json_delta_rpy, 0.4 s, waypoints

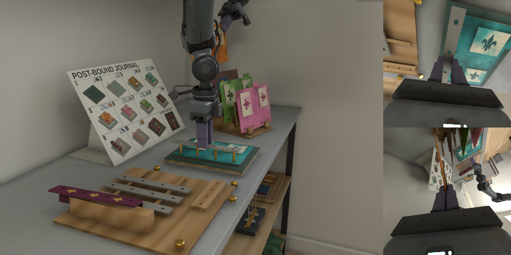R 568 -384 1191, 12 76 -64, -92 32 21, 7. L 427 150 897, -1 0 -100, 0 -100 0, 23. Base. Camera 87 997 1220, 39 -87 -29, -91 -41 -1

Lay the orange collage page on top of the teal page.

{"right": {"position": {"x": 0.1, "y": -0.3, "z": 0.4}, "rotation": {"roll": 0.1, "pitch": -0.1, "yaw": 0.0}, "grip": 0.00}, "left": {"position": {"x": 0.3, "y": -13.1, "z": -6.8}, "rotation": {"roll": 0.1, "pitch": 0.0, "yaw": 0.0}, "grip": 0.15}}
